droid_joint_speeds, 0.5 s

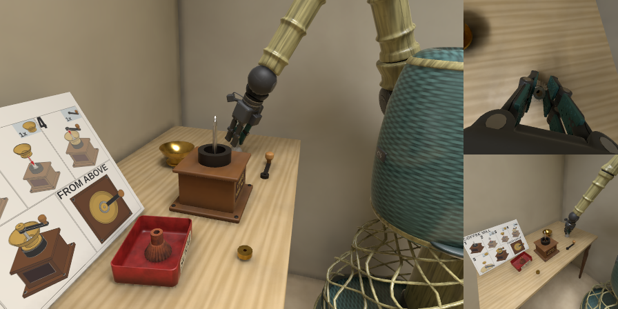R joints 158 -6 13 129 -59 -22 -73, 625 -155 56, 34 -26 -91, -61 -79 0, 21. Torso joints 459. Camera 559 778 388, 8 -92 -39, -99 -10 3

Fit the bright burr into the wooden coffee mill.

[0.11, 0.19, 0.17, -0.06, 0.12, -0.28, -0.22, 0.89, 0.000]
